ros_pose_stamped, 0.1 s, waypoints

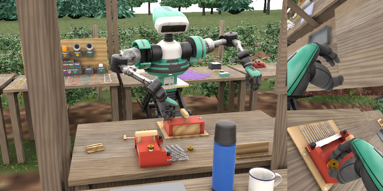R 514 -244 937, 0 -1 -100, -28 96 -1, 18, tips 14 31 124, 24 64 125, 6 63 124, -10 43 56, -22 42 51. L 432 377 1008, 0 1 -100, -100 -8 0, 32, tips 15 -23 124, 24 -70 126, 6 -70 125, -10 -40 66, -21 -39 59. Base. Camera 1879 -912 1505, -90 35 -28, 37 93 -3
right_pose: {position: {x: 0.5138, y: -0.2443, z: 0.9372}, orientation: {x: 0.140, y: -0.990, z: 0.004, w: 0.002}}
right_gripper: {position: 0.0178}
right_thumb: {thumb_x: 0.0144, thumb_y: 0.0309, thumb_z: 0.1241}
right_index: {index_x: 0.0241, index_y: 0.0640, index_z: 0.1254}
right_middle: {middle_x: 0.0057, middle_y: 0.0632, middle_z: 0.1245}
right_ring: {ring_x: -0.0103, ring_y: 0.0432, ring_z: 0.0558}
right_little: {little_x: -0.0221, little_y: 0.0415, little_z: 0.0508}
left_pose: {position: {x: 0.4322, y: 0.3773, z: 1.0079}, orientation: {x: -0.735, y: 0.678, z: 0.005, w: 0.005}}
left_gripper: {position: 0.0319}
left_thumb: {thumb_x: 0.0150, thumb_y: -0.0231, thumb_z: 0.1244}
left_index: {index_x: 0.0241, index_y: -0.0702, index_z: 0.1258}
left_middle: {middle_x: 0.0061, middle_y: -0.0699, middle_z: 0.1250}
left_ring: {ring_x: -0.0100, ring_y: -0.0402, ring_z: 0.0657}
left_little: {little_x: -0.0211, little_y: -0.0389, little_z: 0.0593}
base: {forward: 0.0000, left: 0.0000, turn_left: 0.000}

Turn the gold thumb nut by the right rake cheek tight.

right_pose: {position: {x: 0.5120, y: -0.2432, z: 0.9374}, orientation: {x: -0.206, y: -0.979, z: 0.002, w: -0.002}}
right_gripper: {position: 0.0028}
right_thumb: {thumb_x: 0.0201, thumb_y: 0.0648, thumb_z: 0.1088}
right_index: {index_x: 0.0210, index_y: 0.0455, index_z: 0.1184}
right_middle: {middle_x: 0.0053, middle_y: 0.0493, middle_z: 0.1181}
right_ring: {ring_x: -0.0103, ring_y: 0.0426, ring_z: 0.0555}
right_little: {little_x: -0.0214, little_y: 0.0408, little_z: 0.0514}
left_pose: {position: {x: 0.4309, y: 0.3778, z: 1.0084}, orientation: {x: -0.735, y: 0.678, z: 0.005, w: 0.007}}
left_gripper: {position: 0.0324}
left_thumb: {thumb_x: 0.0153, thumb_y: -0.0226, thumb_z: 0.1243}
left_index: {index_x: 0.0241, index_y: -0.0711, index_z: 0.1250}
left_middle: {middle_x: 0.0061, middle_y: -0.0706, middle_z: 0.1250}
left_ring: {ring_x: -0.0100, ring_y: -0.0404, ring_z: 0.0654}
left_little: {little_x: -0.0216, little_y: -0.0387, little_z: 0.0588}
base: {forward: -0.0002, left: 0.0004, turn_left: 0.001}
